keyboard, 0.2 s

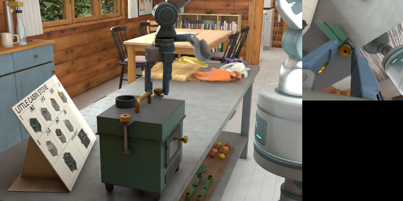R 41 332 1216, -1 100 0, 96 1 27, 41. Base. Camera 590, 0 29 96, 100 0 0

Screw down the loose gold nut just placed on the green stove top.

> a4 w7 q25
